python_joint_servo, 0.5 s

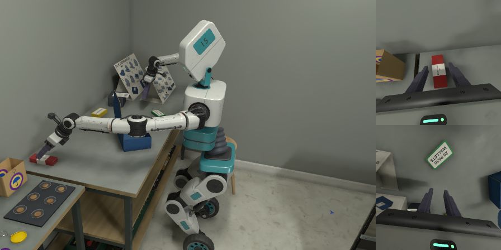R joints 127 51 -114 110 -78 81 -126, 475 -240 931, 23 0 -97, -1 100 -1, 35. L joints 94 44 -102 45 -83 46 3, 751 468 859, 64 2 -77, 4 -100 0, 67. Torso joints 239. Base. Camera -80 1469 1663, 12 -88 -46, -98 -18 9
right.servo_j([2.214, 0.887, -1.985, 1.914, -1.362, 1.407, -2.194])
right.gripper.move(0.035)
left.servo_j([1.643, 0.768, -1.780, 0.779, -1.450, 0.803, 0.052])
left.gripper.move(0.067)
torso.move(0.239)
base.move(0.000, 0.000, 0.000)

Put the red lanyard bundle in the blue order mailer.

left.servo_j([1.553, 0.720, -1.757, 0.689, -1.422, 0.742, -0.002])
